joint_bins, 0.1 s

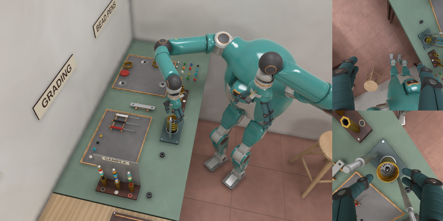R joints 95 58 -63 103 91 -94 -23, 488 -151 130, 0 0 -100, 2 100 0, 63, tips 0 -41 145, 12 39 146, -12 40 146. L joints 143 72 -80 87 -56 115 -36, 431 218 444, 0 0 -100, 0 -100 0, 126, tips 0 75 145, 12 -74 147, -12 -74 147. Torso joints 435. Base. Camera 1127 515 1222, -44 -49 -75, -76 65 2

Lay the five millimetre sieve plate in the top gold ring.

133 130 131 127 133 123 128 85 128 131 128 128 125 128 128 125 128 128 128 128 128 128 128 128 255 128 128 128 128 128 128 128 128 128 128 128 128 128
